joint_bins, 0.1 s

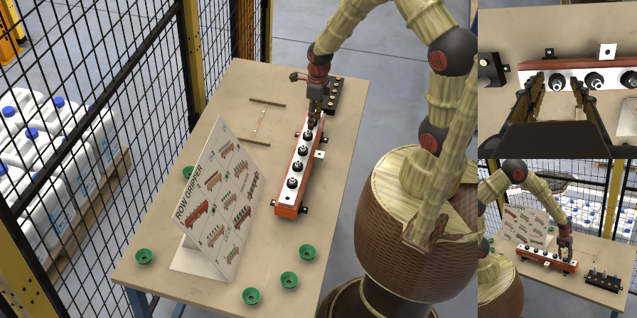R joints 18 12 41 99 0 27 142, 494 -153 932, 1 0 -100, -34 94 -1, 52. Torso joints 303. Base. Camera -142 1054 2136, 44 -54 -72, -79 -61 -2

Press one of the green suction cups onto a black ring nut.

128 125 127 129 128 131 128 101 128 128 128 128
